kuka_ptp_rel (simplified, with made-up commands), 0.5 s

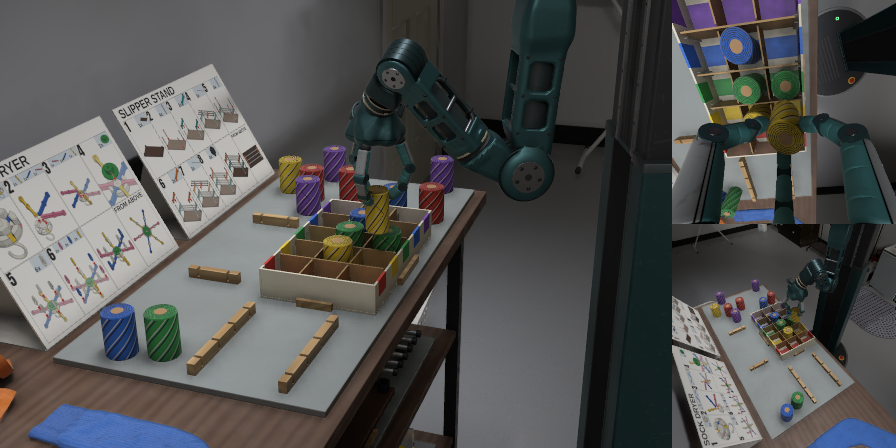R joints -6 -3 143 -38 -112 -142, 331 -38 176, 0 -1 -100, -57 82 -1, 40, tips 0 -28 152, 25 14 151, -24 14 151. Torso joints 718. Base. Camera 341 1418 729, 4 -92 -39, -100 -3 -2

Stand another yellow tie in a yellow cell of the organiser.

PTP_REL {A1 -5.32, A2 -2.79, A3 -4.49, A4 -0.28, A5 4.34, A6 6.66}
GRIP(24.7)
SET_middle({middle_x -1.3, middle_y -1.4, middle_z -0.2})
